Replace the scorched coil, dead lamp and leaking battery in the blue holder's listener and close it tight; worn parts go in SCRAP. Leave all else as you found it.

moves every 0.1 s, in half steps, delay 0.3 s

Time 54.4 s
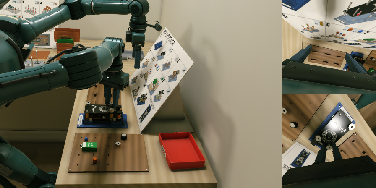C528 R484638483500600500418500557021e471571410 L504615535500600500510500400110e438570567

R500500500500622500500
R500500500500622500500
R500500500500622500500
R500500500500622500500e484470512
R500500500500618502500
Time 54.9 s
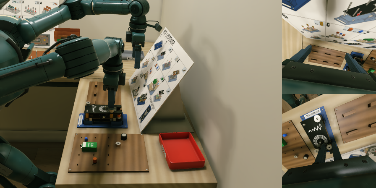C528 R484638483500600500515500599021e469565412 L504615535500600500510500400110e438570567

R500498500500598502500
R500498500500570500500
R500500500500538500500
hold
R500500500
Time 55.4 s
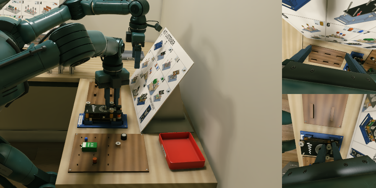C528 R484637483500600500593500536021e465559415 L504615535500600500510500400110e438570567

hold
R500500500500492500490
R500500500500450500500
R500500500500404500500
R500500500500382498500
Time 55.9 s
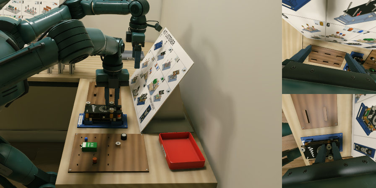C528 R484637483500600500598500520021e465558415 L504615535500600500510500400110e438570567

R500500500500380498500
R500500500500378500495
R500500500500378500500
R500500500500380500500
R500500500500378500500
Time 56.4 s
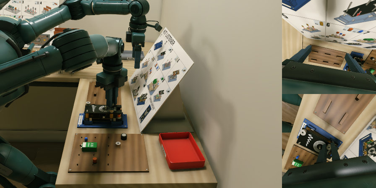C528 R484637483501600500555500584014e467563413 L504615535500600500510500400110e438570567

R500498500500378500500
R500498500502378500500e506514494
R500498500502378500500
R500498500500378500500
R500498500500378500500
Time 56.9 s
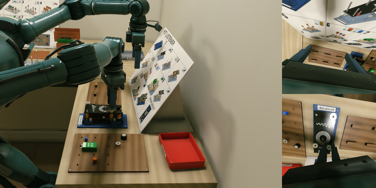C528 R484637483500600500449500586014e470570411 L504615535500600500510500400110e438570567

R500498500500378500500
R500500500500378500500
R500498498502380500500
R500498498502378500500
R500498498500378500500
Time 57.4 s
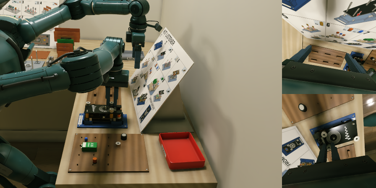C528 R484637483500600500400500491014e472574410 L504615535500600500510500400110e438570567

R500498498500378498500e502508500
R500498498500378498500
R500498498500378498500
R500498498500378500500
R500498498500378500500
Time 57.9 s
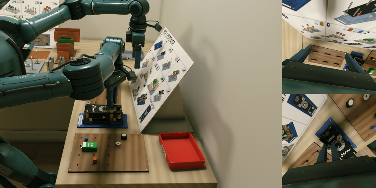C528 R484637483499600500454500411014e473578409 L504615535500600500510500400110e438570567

R500498498500382498500
R500498498500404498500
R500498498500438500510
R500498498498512500507e498490502
R500500498498582500500
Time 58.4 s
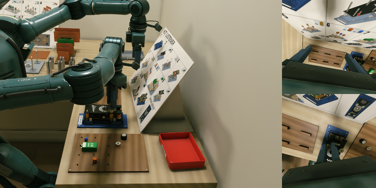C528 R484637483500600500560500420014e473581409 L504615535500600500510500400110e438570567

R498502500500616500500
R498500502500620500500
R500500500500622500500
R500500500500622502500
R500500500500622502500
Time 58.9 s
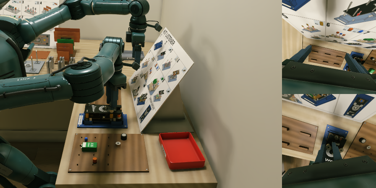C528 R484637483500600500548500412021e473580409 L504615535500600500510500400110e438570567

R500500500500622500500
R500500500500620500500e496480500
R500500500500620500500
R500498502500622500500
R500500500500622500500
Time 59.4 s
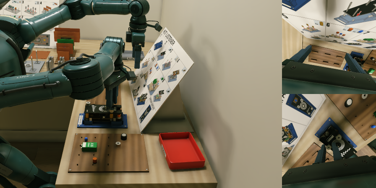C528 R484637483500600500442499419021e472578410 L504615535500600500510500400110e438570567

R500500500500622500500
R500500500500622500500
R498500502500622500500
R500500500500620500500
R500500500500622500500e492476504
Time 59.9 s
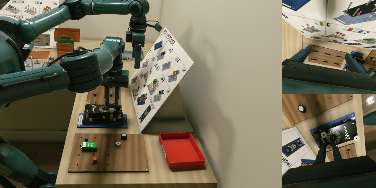C528 R484637483500600500401500516021e471573410 L504615535500600500510500400110e438570567

R500500500500622500500
R500498500500620500500
R500500500500622502500
R500500500500622502500
R500500500500622500500
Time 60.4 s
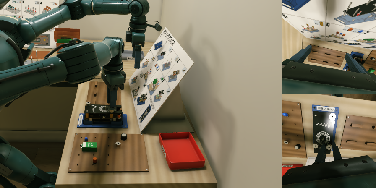C528 R484637483500600500471500596021e470568411 L504615535500600500510500400110e438570567

R500500500500622500500
R500500500500616500500e484470512
R500500500500596500500
R500498500500562500490
R500500500500488500500
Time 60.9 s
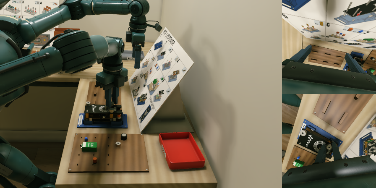C528 R484637483500600500574500568021e467562413 L504615535500600500510500400110e438570567

R500500500500418500500
R500500500500386500500
R500500500500378500500
R500500500500378500495
R500500500500378500500
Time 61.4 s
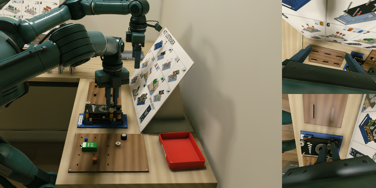C528 R484637483500600500585500552015e466560414 L504615535500600500510500400110e438570567

R500500500500378500500
R500500500502378500500
R500500500502380500500
R500500500502378500500e506516494
R500500500500380500500
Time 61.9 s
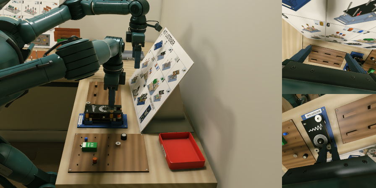C528 R484637483500600500490500599014e469567411 L504615535500600500510500400110e438570567

R500500500500378498500
R500500498500378500500
R500500498500378500500
R500500498500378500500
R500500498500380500500
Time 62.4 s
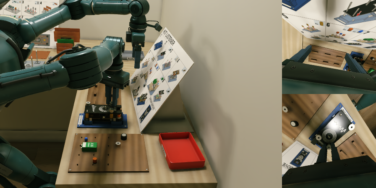C528 R484637483500600500406500535014e471572410 L504615535500600500510500400110e438570567

R500500498500380500500
R500500498500378500500e502508498
R500500500500378500500
R500500500500378500500
R500500500500378500500
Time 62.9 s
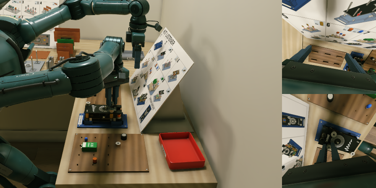C528 R484637483500600500427500432014e472577409 L504615535500600500510500400110e438570567

R500500500500378500500
R500500500500380498500
R500500500500384498500
R500500500500404500500
R500498500500428500500
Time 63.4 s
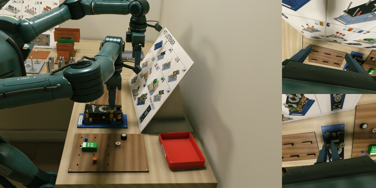C528 R484637483500600500530500405014e473580409 L504615535500600500510500400110e438570567

R500498500500460500500
hold
hold
hold
R502480496500522500500
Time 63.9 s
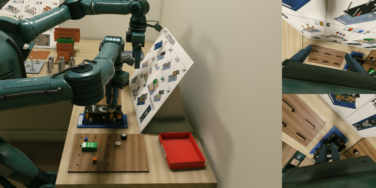C528 R484637483500600500588500452014e473582409 L504615535500600500510500400110e438570567

R506460488500546500500
R523464469500576500500e499472474
R541482447500598500500e499476454
R552494433500610502500
R554498429500612502500
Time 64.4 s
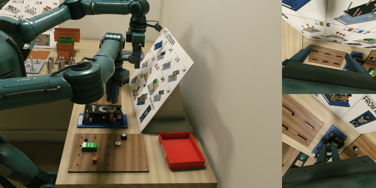C528 R485633482500600500579500439014e473579408 L504615535500600500510500400110e438570567

R556500427500612500500
R554502429500612500500
R550512435500614500500
R541524447498614500500
R531542461498614500500
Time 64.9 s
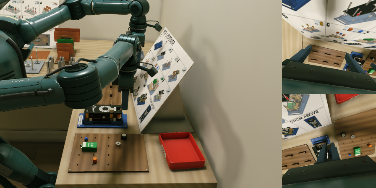C528 R496630467500600500504500400014e473576395 L504615535500600500510500400110e438570567

R521556475500610500500
R510564486500600500500e502520492
R504562494500586500500e502516498
R500548500500554500500
R500532500500524500500
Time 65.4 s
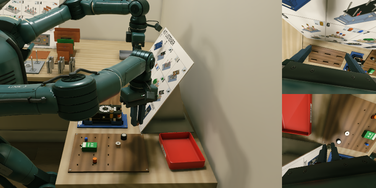C528 R507638453499600500411499455014e473579387 L504615535500600500510500400110e438570567

R500516500
hold
R500500500500500500500
hold
R500500500500502500510
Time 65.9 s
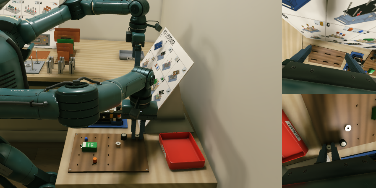C528 R508650452499600500400499497014e473583387 L504615535500600500510500400110e438570567

hold
hold
hold
R500496500500504500500
R500478500500526500500
R500456500500554500500
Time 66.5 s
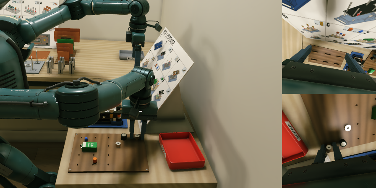C528 R508650452499600500400499498024e473583387 L504615535500600500510500400110e438570567

R498442502500582500500
R494438504500600500500
R488444510500610500500
R482454518500612500500e492460510
R473466525500612502500e492462516
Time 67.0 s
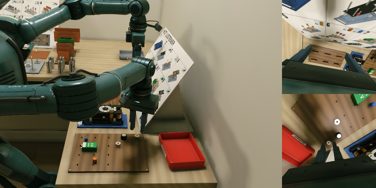C528 R508640452500600500410500543024e472578387 L504615535500600500510500400110e438570567

R465476531500612502500e491464520
R457486539500614500500
R451494545500614500500
R447498549500612502500
R449500549500612502500
